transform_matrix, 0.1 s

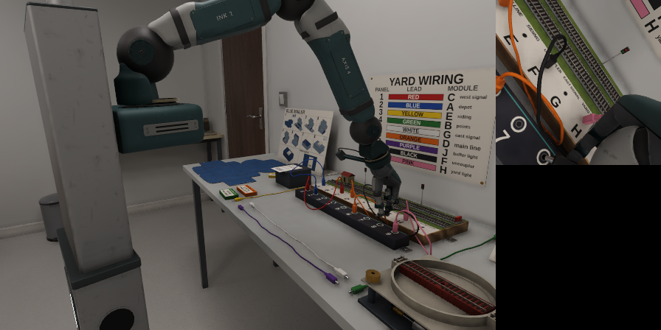R 575 -257 76, -24 -14 -96, 97 -13 -22, 1, tips 15 36 124, 16 58 125, 7 44 64. Base. Camera -174 -684 417, 56 79 -24, 81 -59 -4
matrix: 0.095 0.965 -0.243 0.575 0.981 -0.132 -0.143 -0.257 -0.170 -0.225 -0.959 0.076; gripper: 0.001; thumb: 0.015 0.036 0.124; index: 0.016 0.058 0.125; middle: 0.007 0.044 0.064
base: 0.000 0.000 0.000

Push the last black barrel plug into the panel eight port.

matrix: -0.034 0.992 -0.125 0.571 0.955 -0.005 -0.297 -0.252 -0.295 -0.130 -0.947 0.081; gripper: 0.000; thumb: 0.016 0.046 0.121; index: 0.018 0.048 0.122; middle: 0.007 0.045 0.062
